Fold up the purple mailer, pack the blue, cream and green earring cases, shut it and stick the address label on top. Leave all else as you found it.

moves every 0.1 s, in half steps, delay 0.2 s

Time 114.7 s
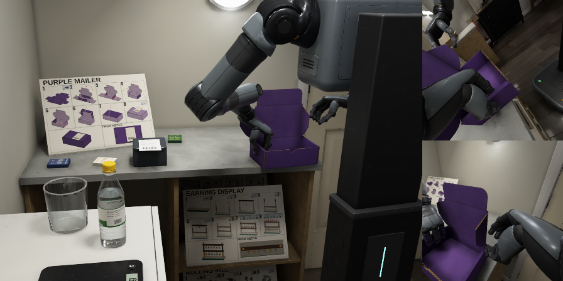C519 R608618645444583492454477585033t517524623i526574625m506574624r485573621e690582550 L551644624495600499402495480003t517466623i524446624m506447624r487449621e500576542

R516508449515470487500t500494500i500504500m500504500r500505499e541468492
R517508451515470487500t500497500i500500499m500500501r500501499
R516508456514470485500t500496500i500502500m500502500r500503500
R514508462516470485500
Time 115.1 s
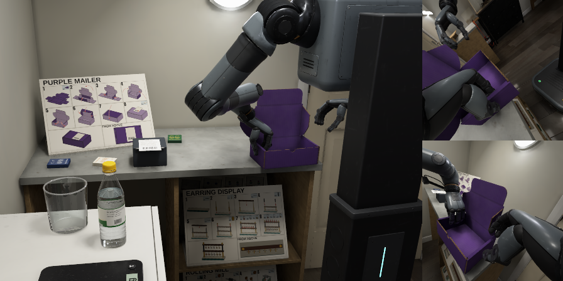C519 R612620634456589491433474570043t517517624i526577625m506578625r485577621e699575548 L551644624495600499402495480003t517466623i524446624m506447624r487449621e500576542

R512510469516472485500
R508510477516474483500
R500508487520476482500 Lt502470486m500509495
R494506495522478483500
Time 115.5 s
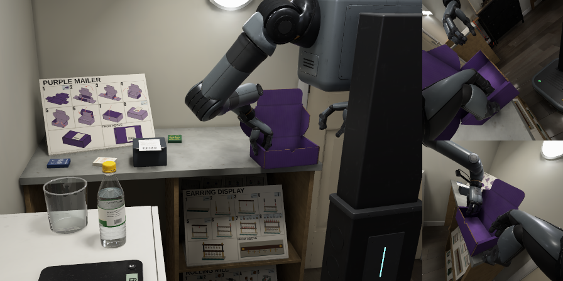C519 R615622627469595495417476550046t517515624i526578625m506578624r485578621e705569550 L551644624495600499402495480003t517467623i524446624m506447624r487449621e500576542

R491508497523478485500
R488508495525478486500t500501500i500499500m500499500r500499500
R488506495528480488500
R486506496528482489500i500498500m500498500
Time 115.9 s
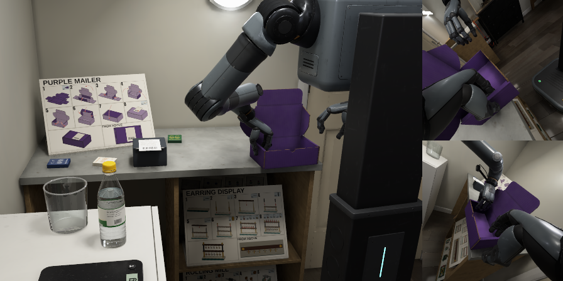C519 R614624627481598508407480531046t517515624i526578625m506578624r485578621e706569554 L551644624495600499402495480003t517466623i524446624m506447624r487449621e500576542

R484508496528480489500t500505500i500498500m500499500
R484508496529480491500t500502500m500498500r500498500
R484510496529480491500t500504500i500498500m500499500
R484512496529480491500t500501500m500498500r500498500
